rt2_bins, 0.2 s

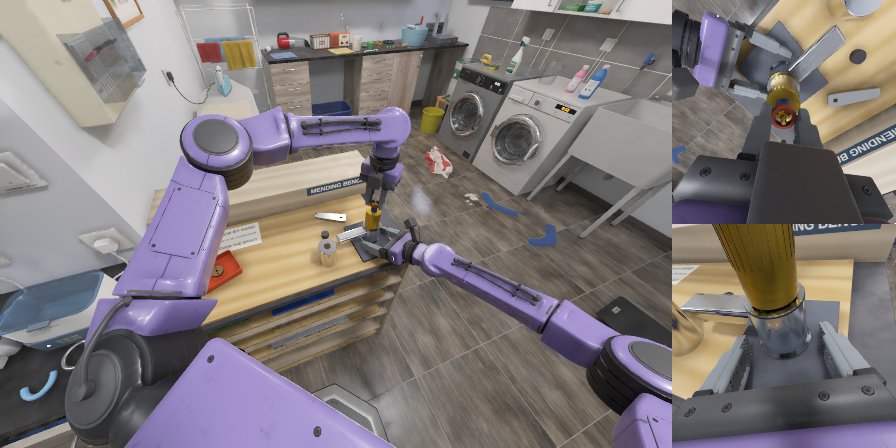R 581 117 41, 33 86 -39, 93 -35 0, 78. L 591 139 182, -1 1 -100, 8 100 1, 29. Base. Head 26 48. Camera 116 34 610, 60 29 -74, 44 -90 0

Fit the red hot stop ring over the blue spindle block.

0 128 128 128 128 128 128 43 128 129 126 127 127 128 197 128 128 128 128 128
